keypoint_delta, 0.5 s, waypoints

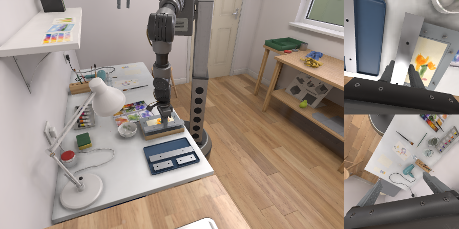R -343 202 1605, -15 99 -5, -33 -10 -94, 110. L -46 691 885, 0 100 0, -33 0 94, 37. Base. Camera 769, 0 58 82, 100 0 0

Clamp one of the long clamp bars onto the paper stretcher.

R500500500 L500504501512501465487501536 B500500500
